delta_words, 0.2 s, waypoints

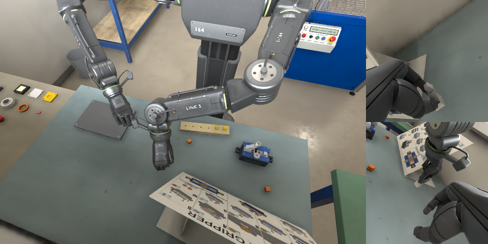R -191 577 371, 14 97 -18, 46 -22 -86, 14, tips 12 21 105, 12 58 105, 5 36 62, -8 33 56, -18 33 50. L -83 615 226, 0 100 0, -7 0 100, 2, tips 13 -29 104, 14 -48 105, 6 -38 53, -9 -34 48, -18 -34 43. Base. Camera 677, -1 84 54, 100 1 0

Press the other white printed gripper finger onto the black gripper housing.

R right 0 open 1t500500500i500500500m500500500r500500500l499500499 L up 27 near 1 tipaway 0 close 2t501489496i502512496m500500500r500500501l500500500 B500500500
